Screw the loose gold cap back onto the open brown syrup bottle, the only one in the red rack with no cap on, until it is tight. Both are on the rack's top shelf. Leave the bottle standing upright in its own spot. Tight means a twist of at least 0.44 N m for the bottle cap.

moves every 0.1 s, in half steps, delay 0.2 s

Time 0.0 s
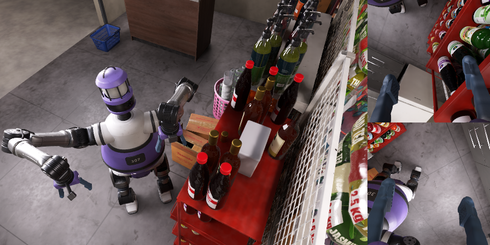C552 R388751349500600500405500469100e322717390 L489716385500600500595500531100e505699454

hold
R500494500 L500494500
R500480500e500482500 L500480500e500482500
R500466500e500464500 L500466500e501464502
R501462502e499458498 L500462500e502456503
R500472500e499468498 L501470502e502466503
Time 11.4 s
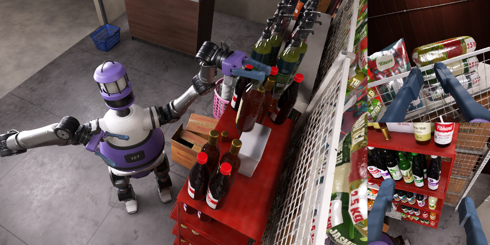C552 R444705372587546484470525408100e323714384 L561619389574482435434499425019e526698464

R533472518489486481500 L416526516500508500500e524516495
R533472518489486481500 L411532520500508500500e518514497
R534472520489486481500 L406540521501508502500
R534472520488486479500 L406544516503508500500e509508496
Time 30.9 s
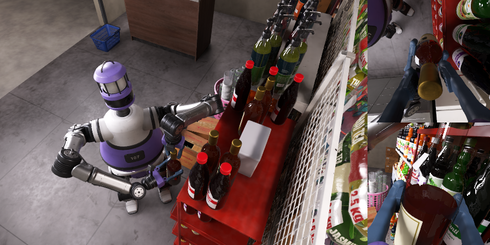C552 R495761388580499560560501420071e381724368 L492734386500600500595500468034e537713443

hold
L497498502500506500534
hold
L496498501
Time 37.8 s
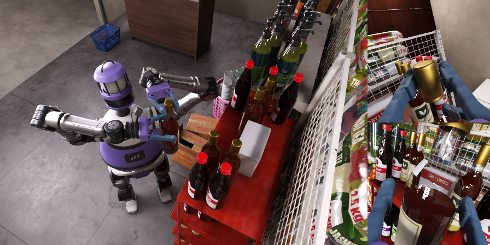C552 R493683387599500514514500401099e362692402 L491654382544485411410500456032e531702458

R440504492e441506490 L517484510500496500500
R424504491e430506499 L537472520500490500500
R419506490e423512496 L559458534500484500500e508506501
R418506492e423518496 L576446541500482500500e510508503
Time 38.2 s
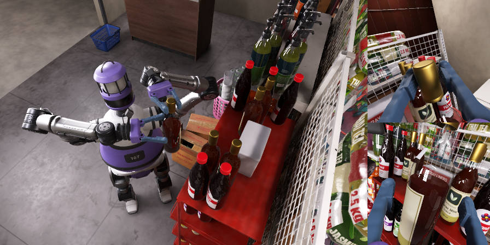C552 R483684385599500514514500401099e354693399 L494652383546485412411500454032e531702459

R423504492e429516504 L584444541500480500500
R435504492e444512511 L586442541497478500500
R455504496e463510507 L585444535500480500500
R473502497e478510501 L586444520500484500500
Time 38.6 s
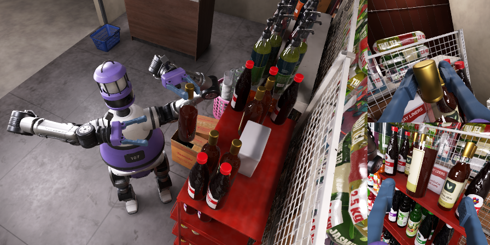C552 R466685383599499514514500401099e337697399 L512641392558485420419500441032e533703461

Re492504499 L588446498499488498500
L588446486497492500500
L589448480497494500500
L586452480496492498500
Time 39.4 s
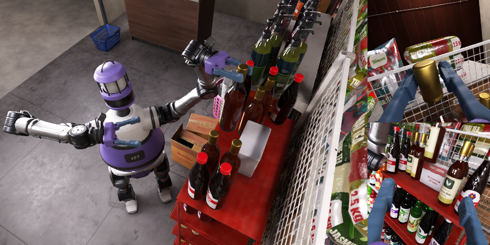C552 R461685382599500514514500401099e331699399 L552620390571484431430499429032e530701460

L563484494496494498500
L564488500496492498500
L565492505496492498500
L563496509499492498500
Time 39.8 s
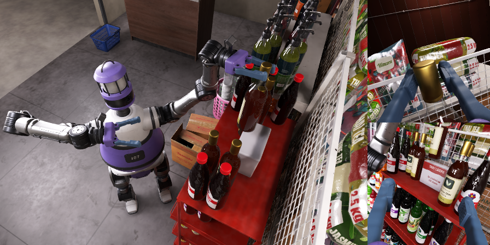C552 R461685382599500514514500401099e331699399 L568617388574482435434499425032e528700456

L561500516499490498500
L555500522499488498500
L553502526499488498500
L548504529500488497500
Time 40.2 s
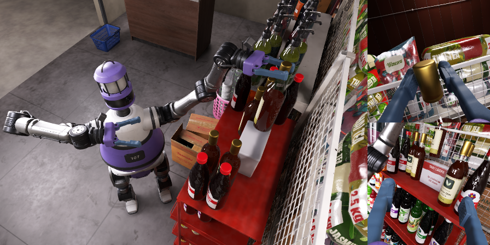C552 R462685382599500514514500401099e331699399 L583617390578481441439499420032e527701454

L545506534500486497500
L543508536502484499500
L541510530502484499500
L540518518502480499500
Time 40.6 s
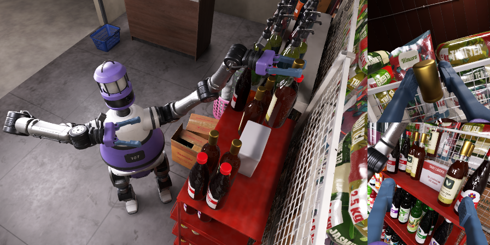C552 R462685382599500514514500401099e331699399 L594620397584480449448500415032e530703455

L538526505502476499500
L535532490500474500500
L528536477500474500500
L519540469498474501500e498508477
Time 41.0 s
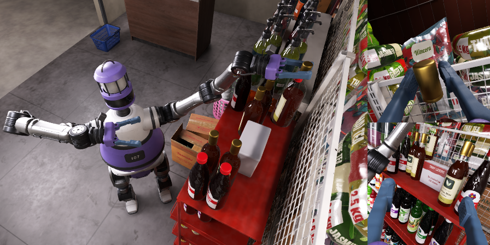C552 R462685383599500514514500401099e331699399 L604625400591480463462501407032e534705456

L511542467498476501500e495502479
L505530476498482501500e490502483
L501512492e493500490
Le496498498
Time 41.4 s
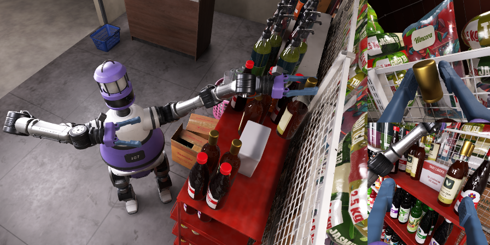C552 R462685382599500514514500401099e331698399 L609635393596481481480500402032e535707451

hold
hold
hold
L494494499
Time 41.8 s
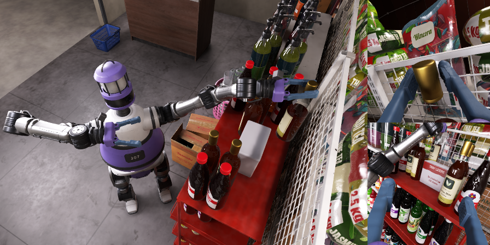C552 R462685383599500514514500401099e331698399 L610636392597481482482500402032e534707450

R496500501 L493494500
hold
hold
R496498501
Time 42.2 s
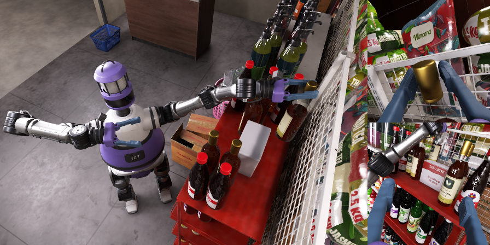C552 R462685382599500514514500401099e331698399 L609636392597481482482500402032e534707450

hold
L496498501500498500500
L497516492501492502500
L499536481501486502500e500506490
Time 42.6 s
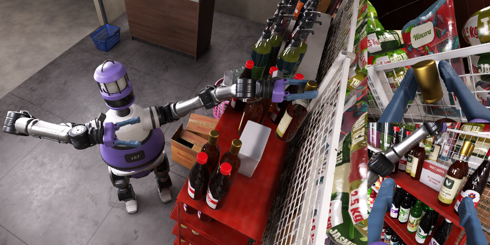C552 R461685382599500514514500401099e331698399 L609636392597481482482500402032e534707450

L499548478498484501500e504510492
L497548482498484501500
L496550491501484504500
L494550495501484504500
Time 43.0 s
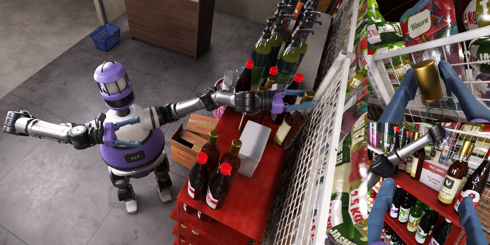C552 R461685382599500514514500401099e331699399 L609646388598482492492500400032e535709449

L493546497500486503500
L493538497498490501500
L496528498
L497516502
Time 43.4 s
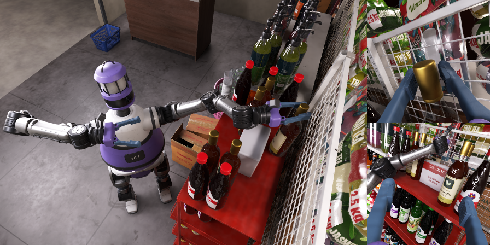C552 R461685382599500514514500401099e331699400 L609657386599484503503500400032e538712448

L496506505
L496502505
L497498502501500502500
hold
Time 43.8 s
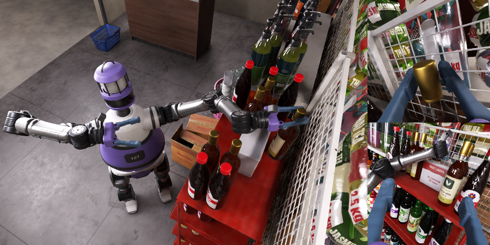C552 R461685382599500514514500401099e331699400 L609662386599484504504499400032e541714449

L500498500
hold
L498502501500500500526
hold
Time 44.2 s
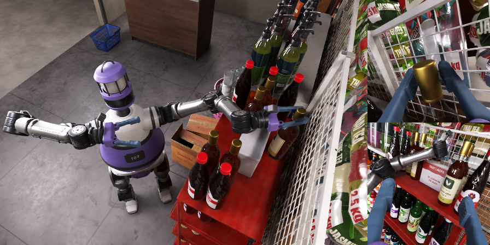C552 R461685382599500514514500401099e331699400 L608662386599485504504500400032e541714450

hold
hold
hold
hold
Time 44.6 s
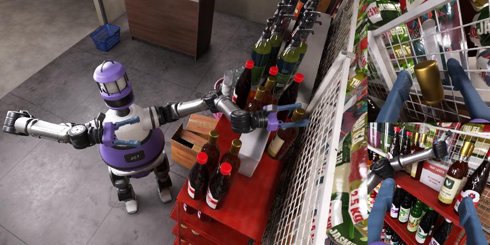C552 R461685382599500514514500401099e331699400 L608662386599484504504500400058e541714450

L497498500
L492492499
L482484498
L467470499
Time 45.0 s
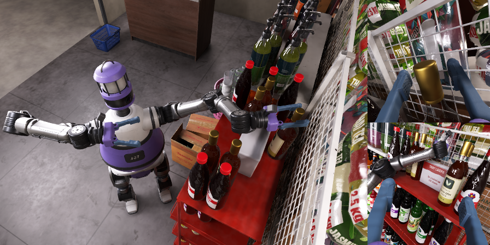C552 R461685382599500514514500401099e331699400 L608662386599485504504500400058e541714450

L454458498
L441458503501502502500
L428464510500508503500
L417474518500514503500
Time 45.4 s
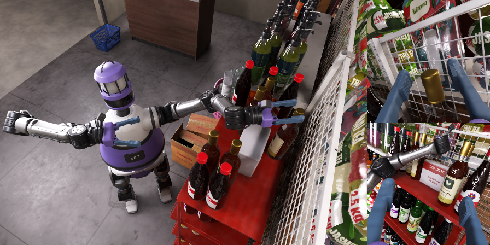C552 R461685382599500514514500401099e331699400 L600655386599485504504500400058e537711448

L408484527501518504500
L403490530501520504500
L401490530501522504500e496484550
L404492527500522507500e492484543
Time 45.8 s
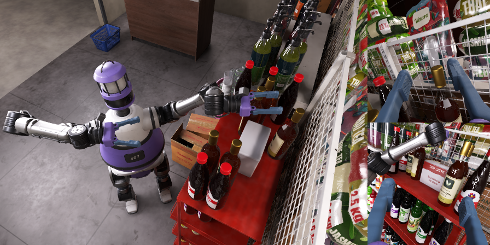C552 R461685382599500514514500401099e331699400 L581649390599487492492500400058e535707455

L411494527500520507500
L432496519501514504500
L459498512500508503500
L481498504501504502500
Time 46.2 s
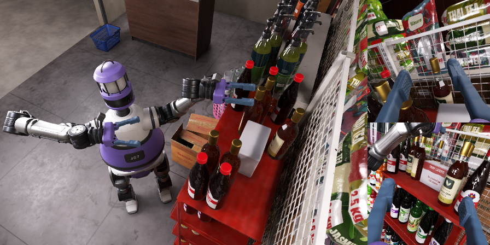C552 R461685383599500514514500401099e331699400 L560648397597491477477500403058e535704464

hold
L500500500
hold
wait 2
L502500499
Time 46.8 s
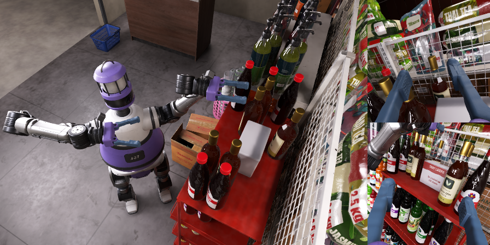C552 R461685382599500514514500401099e331699400 L556648398596492474474500403058e534703466

L504502499
L504502499
hold
hold
hold
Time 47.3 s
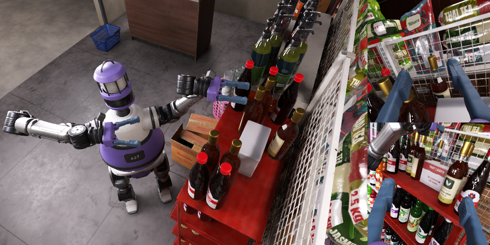C552 R461685382599500514514500401099e331699400 L557648397596492474474500403058e534703466

hold
hold
hold
hold
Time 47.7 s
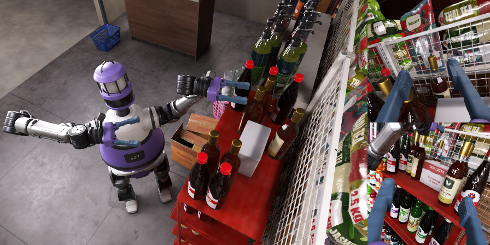C552 R461685382599500514514500401099e331699400 L557648397596492474474500403058e534703466

hold
hold
hold
hold
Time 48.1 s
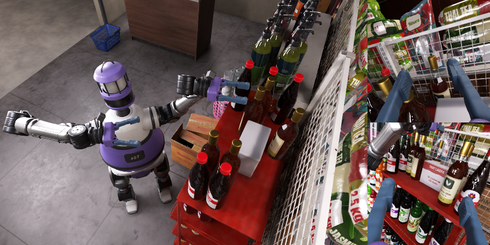C552 R461685382599500514514500401099e331699400 L557648397596492474474500403058e534703466

done
